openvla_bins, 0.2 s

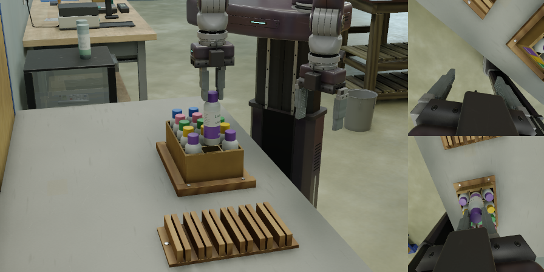R 19 -100 1298, 0 93 37, -97 9 -23, 27. L 266 -40 1254, 0 93 37, -68 -27 68, 94. Base. Camera 625, 0 -93 -37

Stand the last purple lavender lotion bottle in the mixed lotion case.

127 138 134 128 128 128 0 128 128 128 128 128 128 254 128 128 128
